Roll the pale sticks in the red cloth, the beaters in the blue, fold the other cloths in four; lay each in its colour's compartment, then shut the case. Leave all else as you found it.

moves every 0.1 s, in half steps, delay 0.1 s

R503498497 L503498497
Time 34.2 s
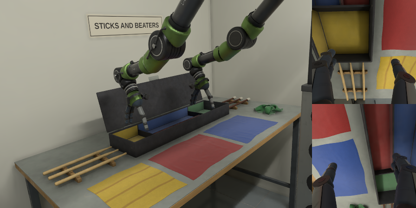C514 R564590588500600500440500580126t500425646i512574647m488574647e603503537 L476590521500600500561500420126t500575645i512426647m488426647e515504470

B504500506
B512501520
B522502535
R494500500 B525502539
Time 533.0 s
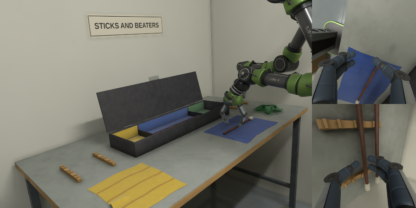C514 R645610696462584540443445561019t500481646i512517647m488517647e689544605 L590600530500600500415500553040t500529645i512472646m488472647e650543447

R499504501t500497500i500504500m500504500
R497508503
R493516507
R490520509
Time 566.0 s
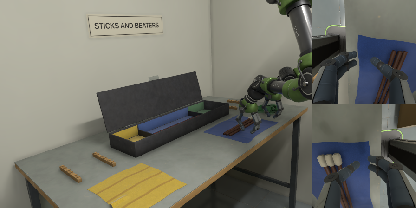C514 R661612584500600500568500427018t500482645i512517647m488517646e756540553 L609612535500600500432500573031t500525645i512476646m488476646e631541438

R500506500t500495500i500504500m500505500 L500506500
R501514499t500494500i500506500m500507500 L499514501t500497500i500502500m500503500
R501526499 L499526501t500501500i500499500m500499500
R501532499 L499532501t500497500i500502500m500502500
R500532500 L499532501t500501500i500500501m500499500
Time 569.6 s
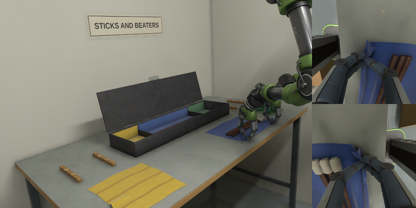C514 R661621583500600500568500427000t500491646i512504648m488504648e754542554 L609622536500600500432500573000t500507645i512497646m488497647e631543441

Rt500528484i500478488m500479488 Lm500525486
Rt500529481i500476486m500477486 Lt500472482i500522487
Rt500529482m500477487
hold
Rm500478487
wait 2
R501500501 L499500499
R501498501 L499496499
R501494501 L497494500
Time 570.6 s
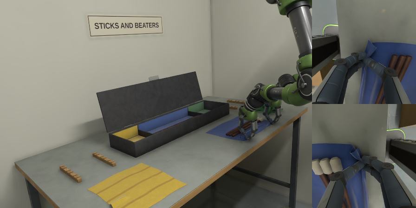C514 R661622583500600500568500427000t500493645i512503647m488504647e754542553 L609622536500600500432500573000t500507645i512498646m488497647e631543440

R500492503 L499490501
R499490501 L499490501
R500492500 L500490500
R500494500
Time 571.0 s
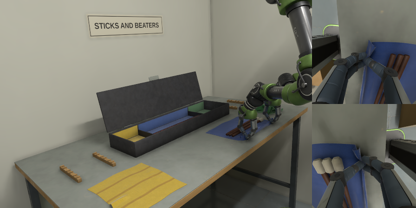C514 R661620584500600500568500427000t500493645i512503647m488504647e754542553 L609620536500600500432500573000t500507645i512498646m488497647e631543440

hold
hold
hold
R499494501 L497494503
R497490505 L496488504
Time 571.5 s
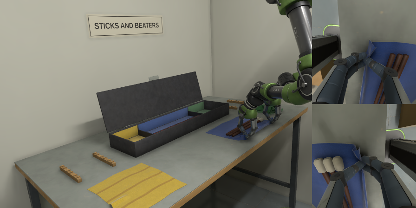C514 R661620584500600500568500427000t500493645i512503647m488504647e754541553 L609619536500600500432500573000t500507645i512498646m488497647e631542440

R494482508 L493480507
R492478509 L491476508
R491474511 L491472511
R491474511 L489472512
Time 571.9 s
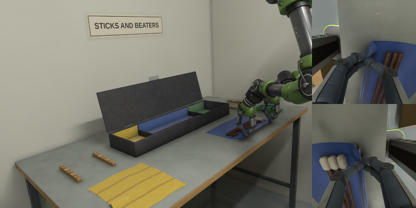C514 R660616585500600500568500427000t500493645i512503647m488504647e753542552 L608616537500600500432500573000t500507645i512498646m488497647e632543441

R489474512 L488472513
R488476513 L485472513
R486478515 L486474515
R486480518 L485476516
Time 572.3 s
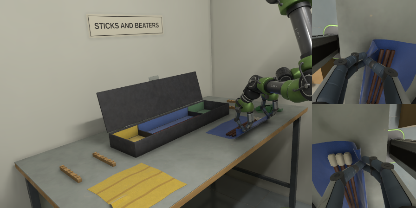C514 R658612587500600500568500427000t500493645i512503647m488504647e752542550 L606612539500600500432500573000t500507645i512498646m488497647e634544443

R485482519 L482480519
R483484520 L482482519
R483484520 L482482519
R483486520 L482482522
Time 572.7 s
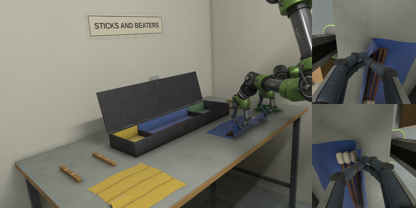C514 R655609590500600500568500427000t500493645i512503647m488504647e748544549 L603608542500600500432500573000t500507645i512498646m488497647e635545446

R483490520 L482486522
R483494520 L480490523
R485498519 L480496523
R485502519 L480500523
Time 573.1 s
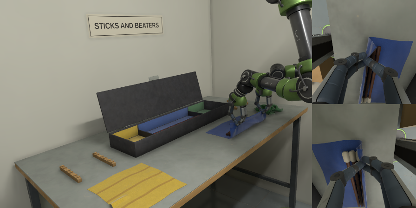C514 R652608594500600500568500427000t500493645i512503647m488504647e744546548 L600606546500600500432500573000t500507645i512498646m488497647e636547450

R485504519 L480504523
R486506518 L480506520
R486506518 L480508520
R486506518 L483508520
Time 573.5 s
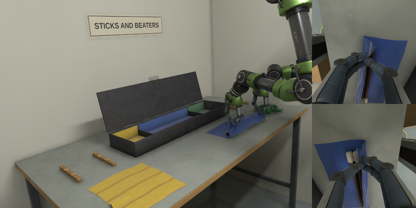C514 R649609597500600500568500427000t500493645i512503647m488504647e740548548 L596606550500600500432500573000t500507645i512498646m488497647e636549455

R488508516 L483512520
R489508515 L485512519
R489508512 L486516515
R491510511 L488518513
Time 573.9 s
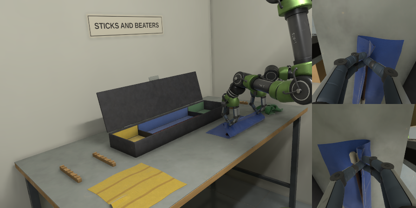C514 R647610600500600500568500427000t500493645i512503647m488504647e737549548 L593609554500600500432500573000t500507645i512498646m488497647e636551460

R492510509 L488518511
R492510509 L490520509
R492508509 L491518511
R492510509 L491520511
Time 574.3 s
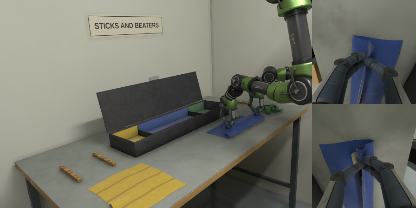C514 R645612602500600500568500427000t500493645i512503647m488504647e734550549 L591612556500600500432500573000t500507645i512498646m488497647e635552463

R492510509 L489518512
R492510509 L490520509
R494508508 L492516509
R495506507 L494512505
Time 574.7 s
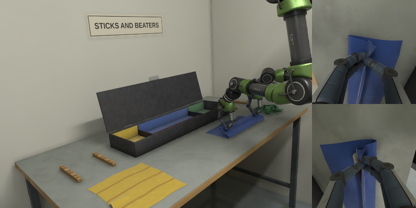C514 R644614603500600500568500427000t500493645i512503647m488504647e732551550 L590615558500600500432500573000t500507645i512498646m488497647e634552465

L496506504
hold
hold
hold
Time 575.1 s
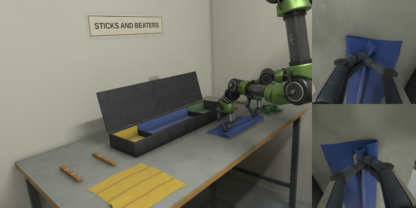C514 R643614604500600500568500427000t500493645i512503647m488504647e731551550 L589617559500600500432500573000t500507645i512498646m488497647e634553467

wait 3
Rt500524485i500481489m500482489 Lt500477486i500517490m500520489
R501500501t500508494i500496496m500497496 L500500500t500493494i500502496m500504495
R500500503t500491499i500513499m500512499 L499500501t500510500i500486500m500487499
R497500505t500485501i500516500m500517500 L497500503t500515501i500484501m500482500
R493502507t500483502i500519501m500518501 L494500505t500518502i500480502m500481501
R491502508t500490502i500511501m500510501 L494500508t500510501i500489501m500489501
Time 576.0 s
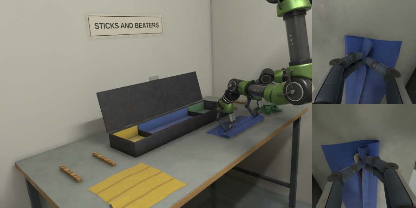C514 R643614604500600500568500427008t500487644i512511646m488512645e731551550 L588617559500600500432500573008t500513644i512489645m488489645e634553467

R490502509t500497501i500504501 L494500508t500503500i500495500m500496500
R489500512 L494500508
R489500512t500501500i500499500m500499500 L494500508i500501500m500501500
R489500512 L492500509
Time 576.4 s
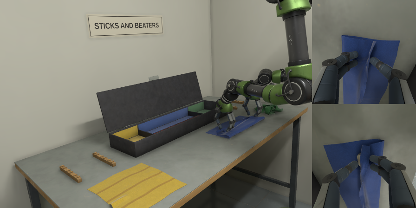C514 R641615606500600500568500427027t500477646i512522647m488522646e728552551 L587617560500600500432500573028t500523645i512478646m488478646e634553469

R491500511 L492502509
R489500512 L493502507
R489500512 L493500507
R489500512 L494500508
